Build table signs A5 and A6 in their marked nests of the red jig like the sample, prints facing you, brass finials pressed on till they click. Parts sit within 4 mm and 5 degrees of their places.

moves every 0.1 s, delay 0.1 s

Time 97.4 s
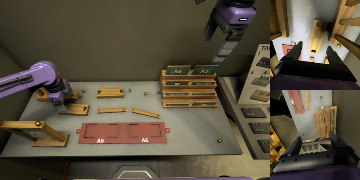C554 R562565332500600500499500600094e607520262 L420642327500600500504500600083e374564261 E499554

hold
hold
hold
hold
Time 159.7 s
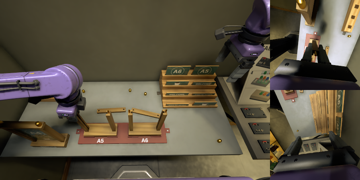C554 R587589333500600500499500600094e622535257 L443617299477597499498501600036e381546266 E499554

hold
hold
hold
R502512498500500500491 L500487500e499498496
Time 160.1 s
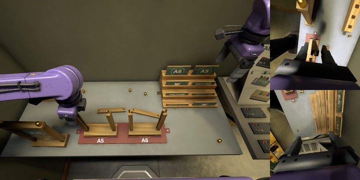C554 R587589333500600500499500600094e622535257 L443618299477597499498500600045e381546266 E499554

R504526496500500500478 L499472500e499493492
R506545494 L497457502
R508557493500500500486 L492451506500500499500
R508565492 L478456515500500497500
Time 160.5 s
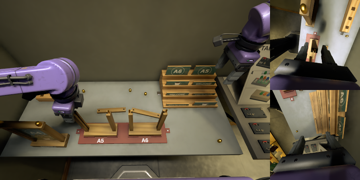C554 R588597332500600500499500600059e624537256 L443610299478597499498500600045e381544264 E499554

R508568491500500500486 L463465524500500495500
R508569491 L450475531500500494500
R507569491500500500487 L443482535500500493500
R508568491 L440485537500500493500
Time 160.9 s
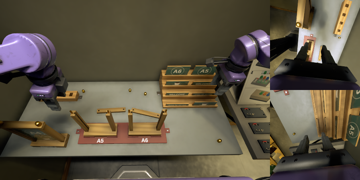C554 R590618330500600500499500600032e627545256 L433599306483599500499500600045e376546256 E499554

R508566491500500500493 L440486538500500493500
R508557492 L440486538500500494500
R506546494 L440487537500500494500e495514495
R504529496 L440487537501500494500
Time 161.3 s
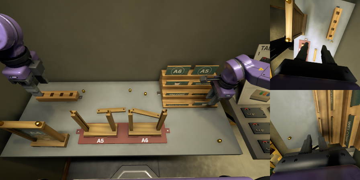C554 R593637327500600499499501600024e629552258 L415594318491600499499501600045e372552250 E499554

L442488535501500493500
L449489531501500494500
L459491525501500495500
L473494516
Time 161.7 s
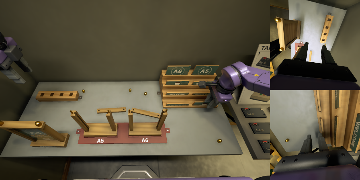C554 R594643326500600500499500600024e630554258 L398590328499600500499500600045e372554251 E499554

L486497509
hold
hold
hold
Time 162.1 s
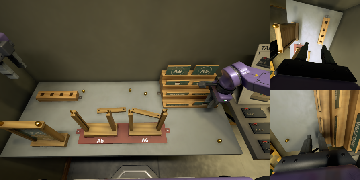C554 R593643326500600500499500600024e630554258 L393589331500600500499500600045e372554252 E499554

R500503511
R499506520
R499513525
R498518523
R499521515
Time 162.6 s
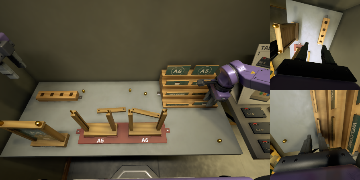C554 R593644331500600499499501600024e627553263 L393589331500600500499500600045e372554252 E499554

R500521508
R500516503
R500511500
R500505500
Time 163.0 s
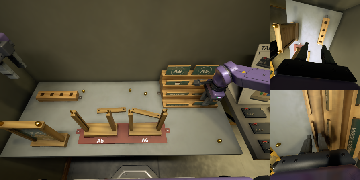C554 R593651334500600499499501600024e625554269 L393589331500600500499500600045e372554252 E499554

hold
hold
R500500500500500500476
hold
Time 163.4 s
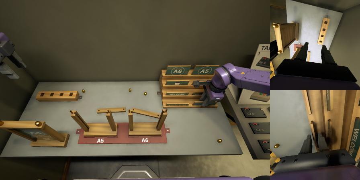C554 R593652334500600500499500600024e625555269 L393589331500600500499500600045e372554252 E499554

hold
R500500500
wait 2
R498487499
R493475498
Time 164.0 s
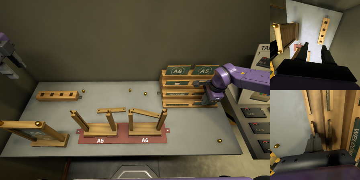C554 R593652334500600500499500600005e625555269 L393589331500600500499500600045e372554252 E499554

R478466495
R461465492
R444468489500500500500
R434470487
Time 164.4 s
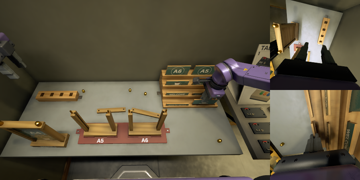C554 R588644333500600500499500600005e624552267 L393589331500600500499500600045e372554252 E499554

R429472486
R428472485
R428473484
R428473484
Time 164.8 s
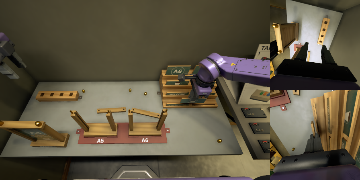C554 R568635329501600500499500600005e619545272 L393589331500600500499500600045e372554252 E499554

R427473484
R427473484
R427473485
R427473485
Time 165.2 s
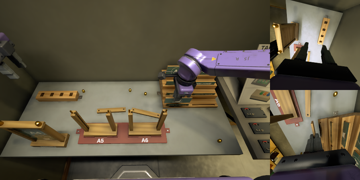C554 R546627325501600500499500600005e609539280 L393589331500600500499500600045e372554252 E499554

R427472485
R427472485
R426473484
R426473485
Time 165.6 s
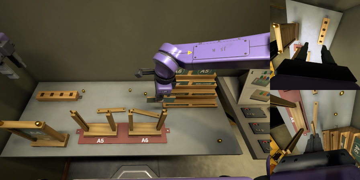C554 R524618320501600500499500600005e595534287 L393589331500600500499500600045e372554252 E499554

R426473485
R426472485
R427472485
R427472484
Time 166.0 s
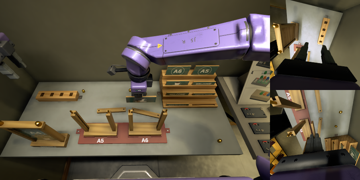C554 R502610316501600500499500600005e578530292 L393589331500600500499500600045e372554252 E499554

R427473485e437493498
R427473485
R427476485
R429480484
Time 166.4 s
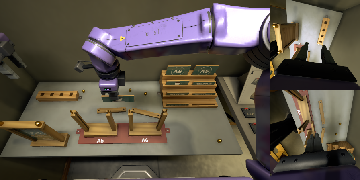C554 R480602311501600500499500600005e559528292 L393589331500600500499500600045e372554252 E499554

R441490482
R457500480
R475504484
hold
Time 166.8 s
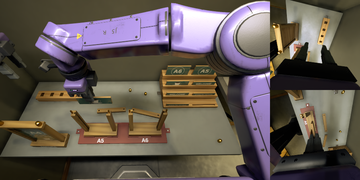C554 R461597306501600500499500600005e542530289 L393589331500600500499500600045e373554252 E499554

hold
hold
hold
hold
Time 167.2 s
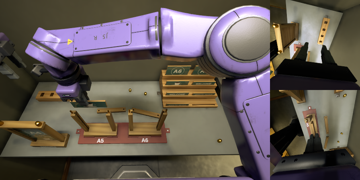C554 R458598304500600500499500600005e540530289 L393589331500600500499500600045e372554252 E499554

R500502493500499500500
R500503487
R500503484
R500503487
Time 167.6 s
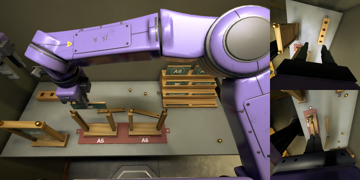C554 R458599301500600500498500600005e540530289 L393589331500600500499500600045e372554252 E499554

R500503491
R500505496
R501507498499500500500
R501509500
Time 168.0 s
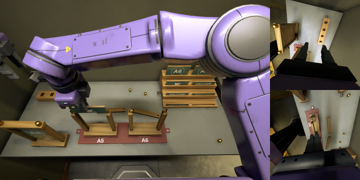C554 R458600299500600500498500600005e540530289 L393589331500600500499500600045e372554252 E499554

R501508500
hold
hold
hold
